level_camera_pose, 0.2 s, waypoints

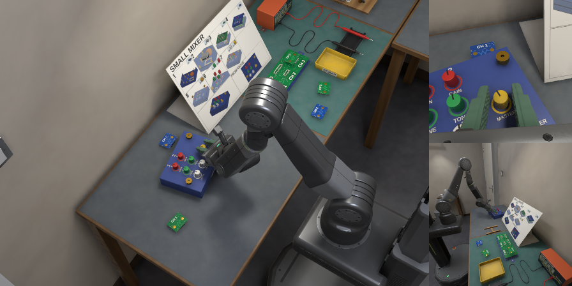R -129 1573 980, -61 58 55, 67 0 75, 27. Base. Camera 1652, -5 85 53, 100 6 0
R468893495439558555567500575027 B500500500

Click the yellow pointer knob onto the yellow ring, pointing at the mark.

R468891495439557555567500575032
